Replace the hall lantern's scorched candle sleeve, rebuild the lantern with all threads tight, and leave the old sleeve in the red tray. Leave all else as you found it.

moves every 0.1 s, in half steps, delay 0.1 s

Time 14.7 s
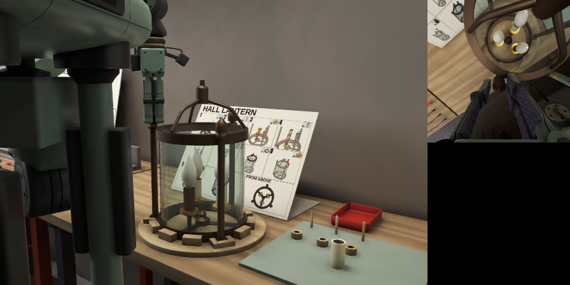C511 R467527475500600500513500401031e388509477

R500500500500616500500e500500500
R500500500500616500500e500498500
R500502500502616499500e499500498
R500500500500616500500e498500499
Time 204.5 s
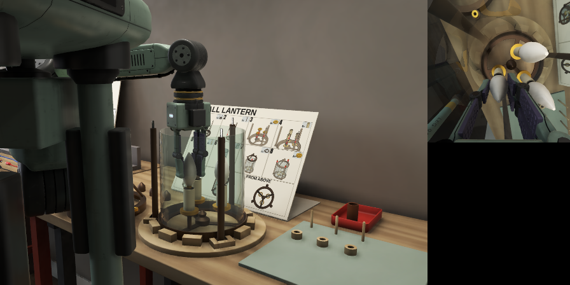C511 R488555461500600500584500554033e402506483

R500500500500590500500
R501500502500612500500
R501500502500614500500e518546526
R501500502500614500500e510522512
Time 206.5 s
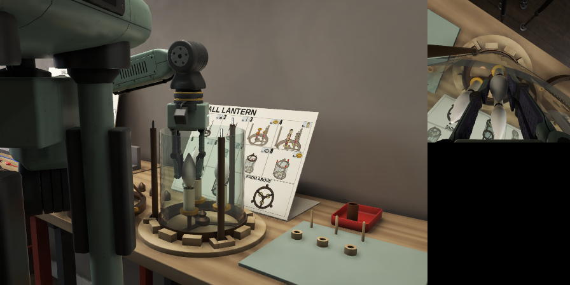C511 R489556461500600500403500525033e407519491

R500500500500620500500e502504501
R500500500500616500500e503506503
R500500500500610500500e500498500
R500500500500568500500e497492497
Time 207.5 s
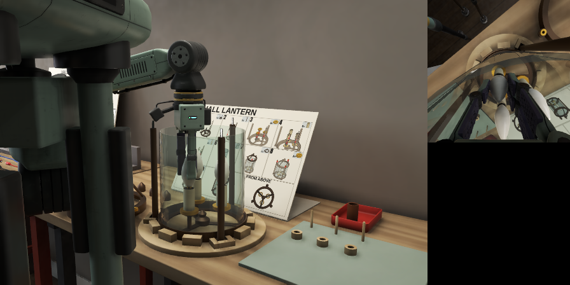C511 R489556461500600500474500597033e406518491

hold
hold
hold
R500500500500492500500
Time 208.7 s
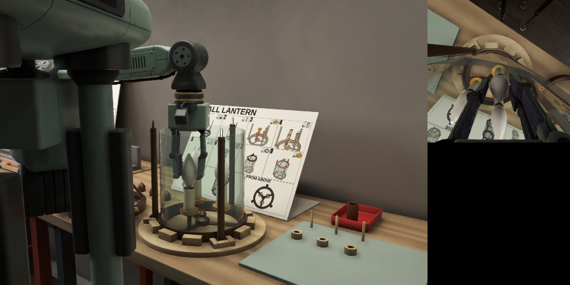C511 R489556461500600500400500505040e403509485

R500500500500384500500e499504504
R500500500500382500500e501506504
R500500500500384500500e500500500
R500500500500382500500e497496497
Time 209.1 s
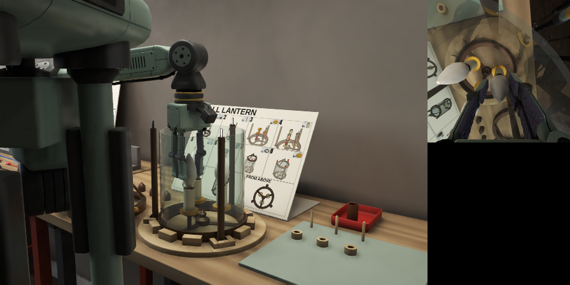C511 R489556461500600500429500429040e403510486

R500500500500384500500e499496496
R500500500500384500500e501506502
R500500500500384500500e501504504
R500500500500380500500e498496499
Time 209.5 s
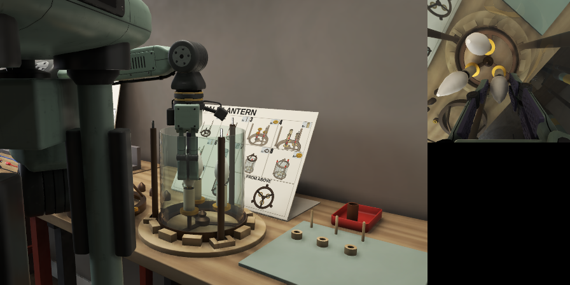C511 R489556461500600500506500400040e403510485

R499500498500384500500e499496498
R500500500500384500500e499498498
R500500500500386500500e501502502
R500500500500384500500e501508504
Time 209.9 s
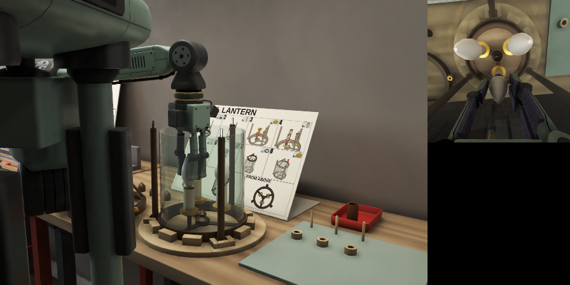C511 R489556461500600500578500437040e402509485

R499500498500382500500e501506504
R500500500500382500500e499494496
R500500500500382500500e496488493
R499500498500390500500e499498498
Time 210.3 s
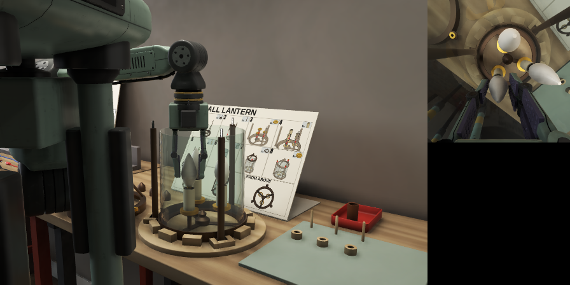C511 R489556461500600500599500516040e403509485

R498500501500428500500e501506504
R500500500
R500500500500496500500
hold
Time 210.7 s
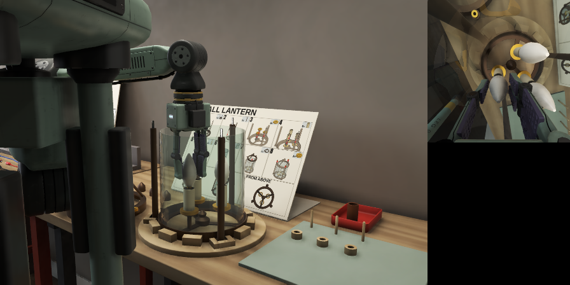C511 R489556461500600500584500555040e402509485

R500500500500500500489
hold
hold
hold
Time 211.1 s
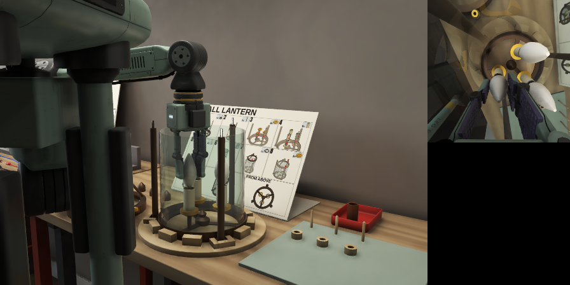C511 R488556461500600500584500555034e402509485

hold
R500500500500500500495
R500500500500508500500
R500500500500546500500
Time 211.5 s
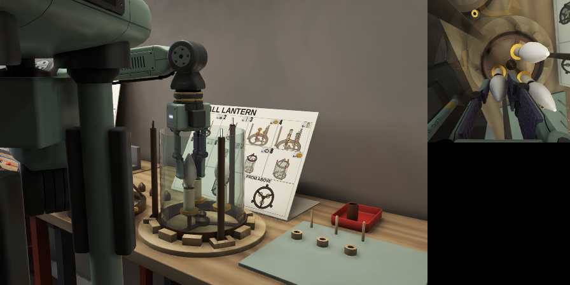C511 R488556461500600500584500554033e402509485

R500500500500590500500e525560536
R500500500500612500500e524556533
R500500500500616500500e513532517
R500500500500616500500e501504502
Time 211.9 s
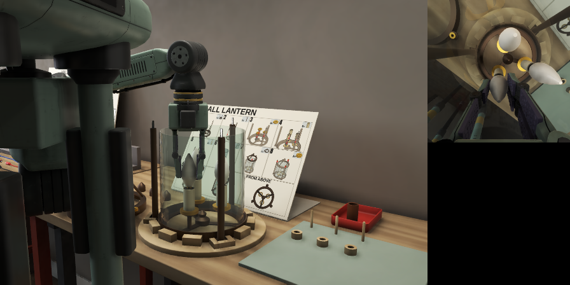C511 R488556461500600500600500495033e406518490

R500500500500618500500e500500500
R500500500500616500500e499496498
R500500500500618500500e502500499
R500500500500618500500e502504501
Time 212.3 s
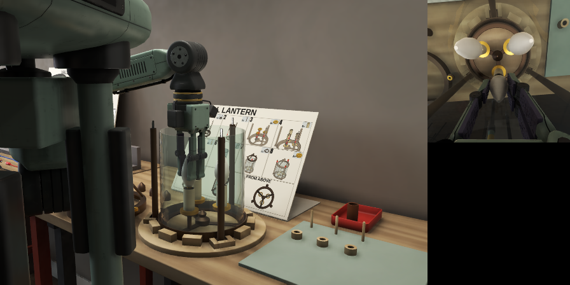C511 R488556461500600500564500423033e406518491

R500500500501618502500e502500501
R500500500501616502500e502496499
R500500500500620500500e497494497
R500500500500618500500e499498498
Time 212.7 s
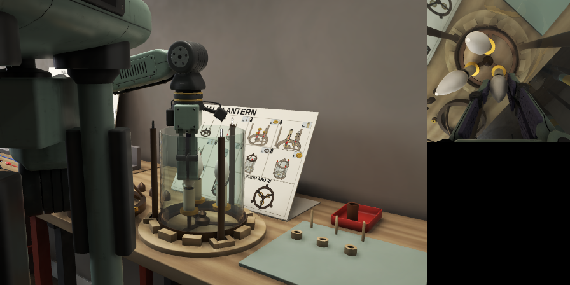C511 R488556461500600500485500401033e406519491

R500500500500618500500e505504503
R500500500500616500500e502502501
R500500500500618500500e502498499
R500500500500618500500e499494496
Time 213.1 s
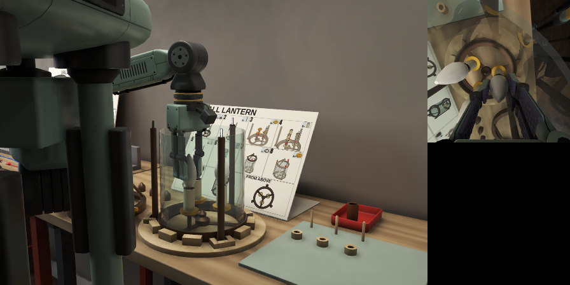C511 R488556461500600500416500445033e406519491

R500500500500618500500e499496498
R500500500500616500500e503504503
R500500500500618500500e501502502
R500500500500618500500e499498498
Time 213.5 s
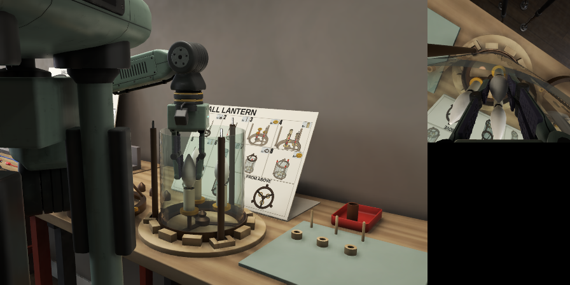C511 R489556461500600500403500526033e406519491

R500500500500616500500e497496497
R500500500500616500500e500500500
R500500500500610500500e504508505
R500500500500570500500
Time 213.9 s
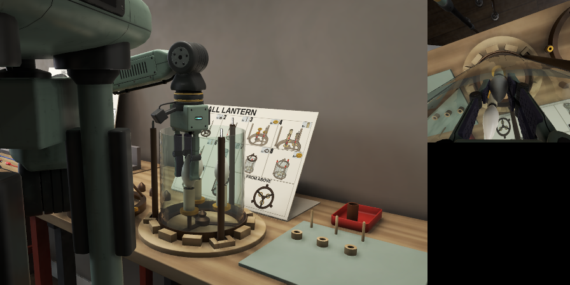C511 R489556461500600500454500589033e406519491

R500500500500528500500
hold
hold
R500500500500500500510
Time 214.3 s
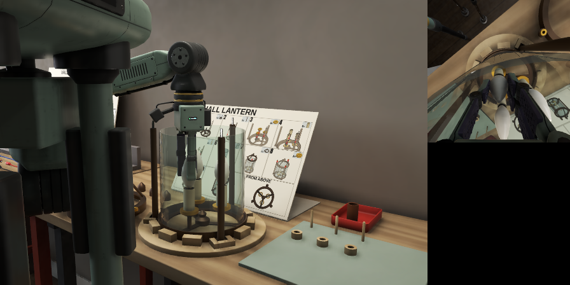C511 R489556461500600500474500597033e407520492

R500500500500500500507
hold
hold
R500500500500492500500
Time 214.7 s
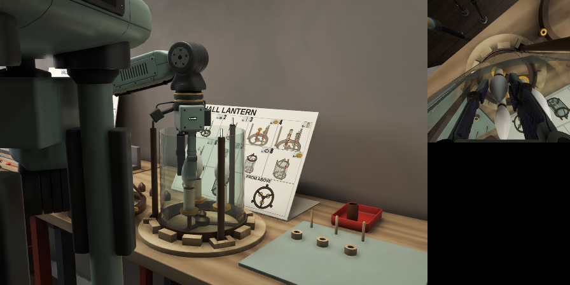C511 R489556461500600500474500597040e407521492

R500500500500456500500
R500500500500418500500e475448470
R500500500500398500500
R501500502500392500500e482458474
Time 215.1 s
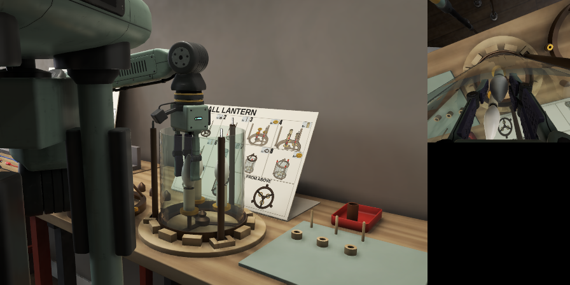C511 R489557461500600500440500580040e405515489

R501498502499394498500e493488492
R500500500499394498500e498500499
R500500500500394500500e499498498
R500500500500394500500e502500499
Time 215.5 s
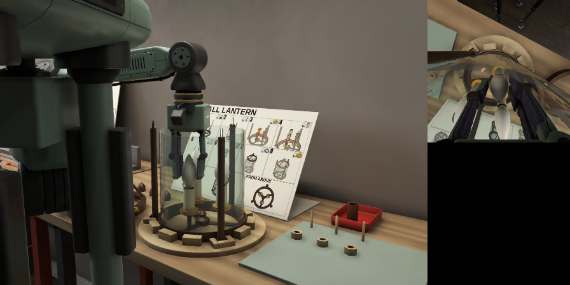C511 R489556461500600500401500516040e403510486

R500500500500392500500e501504502
R500500500500394500500e500500500
R500500500500394500500e499496498
R500500500500392500500e500500500
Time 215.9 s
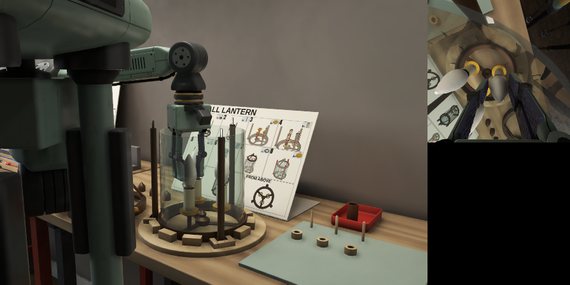C511 R489556461500600500418500443040e403510486

R500500500500394500500e501504502
R500500500500394500500e500500500
R500500500500394500500e498496499
R500500500500392500500e500500500
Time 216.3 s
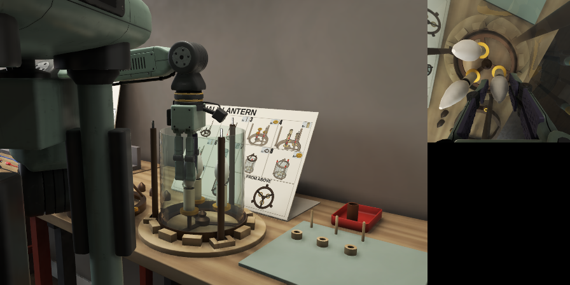C511 R489556461500600500480500402040e403510485

R500500500500392500500e501504502
R500500500500394500500e500500500
R500500500500392500500e498496499
R499500498500394500500e498500501
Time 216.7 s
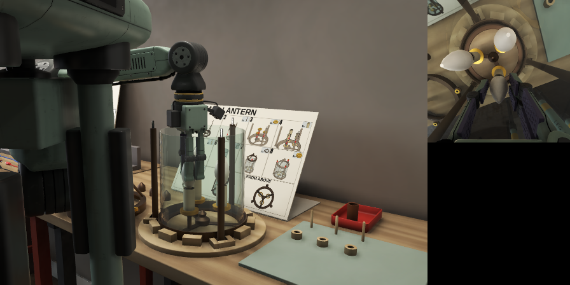C511 R489556461500600500554500416040e403510485

R499500498500392500500e501504502
R500500500500402500500e497496497
R500500500500438500500
R500500500500474500500
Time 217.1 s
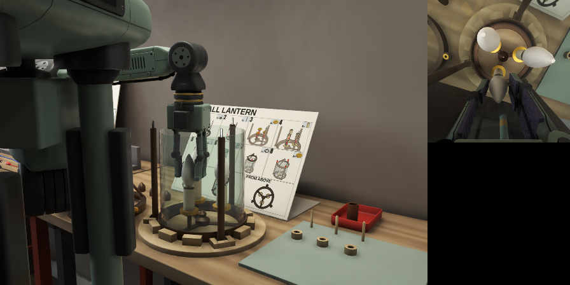C511 R489556461500600500596500472040e402509485

hold
hold
R500500500500500500490
hold
hold
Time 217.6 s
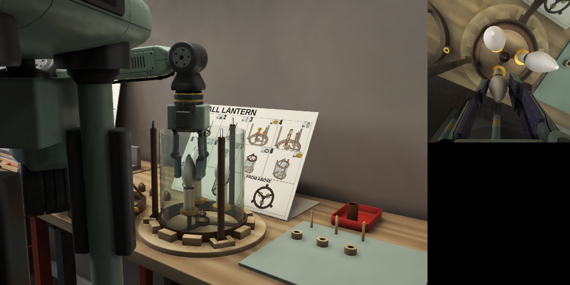C511 R489556461500600500597500477040e402508484

R500500500
hold
hold
R500500500500508500496
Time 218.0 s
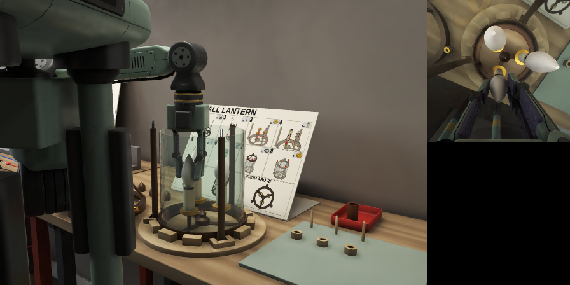C511 R488556461500600500597500477033e402508484

R500500500500544500500e512532521
R500500500500584500500
R500500500500606500500
R500500500500608500500e517542524
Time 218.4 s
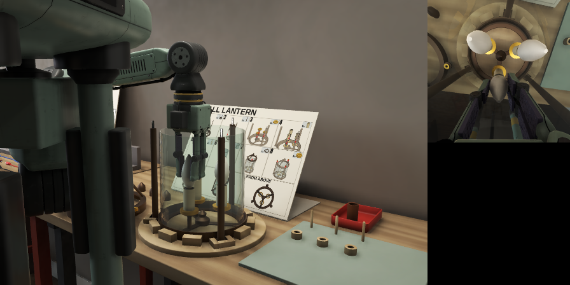C511 R488557461500600500581500441033e404514488

R500500500500610500500e507514508
R500500500500606500500e502502501
R500500500500608500500e502502501
R500500500500610500500e499498498
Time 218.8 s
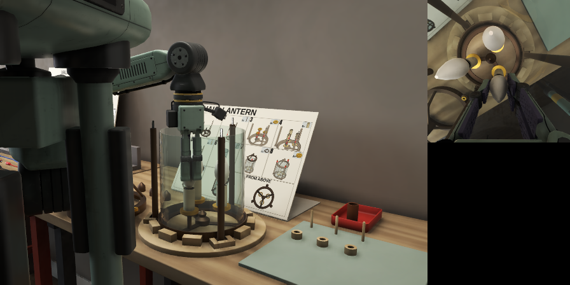C511 R488557461500600500517500401033e406519491

R500500500500610500500e499494496
R500500500500608500500e502500499
R500500500500608500500e502502501
R500500500500608500500e499496498
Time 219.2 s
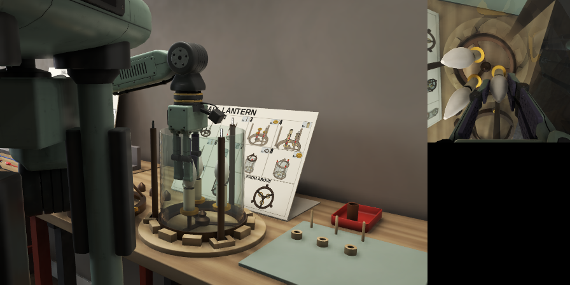C511 R488557461500600500442500419033e406519491

R500500500500608500500e499494496
R500500500500610500500e500500500
R500500500500608500500e502502501
R500500500502608499500e499496498
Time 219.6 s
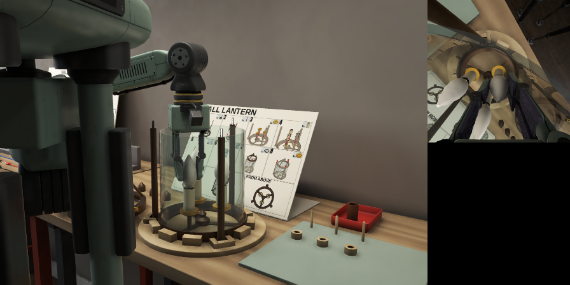C511 R488557461500600500402500482033e406519491

R500500500502602499500e499496498
R500500500500592500500e500500500
R500500500500582500500e506510505
R500500500500572500500e500500500
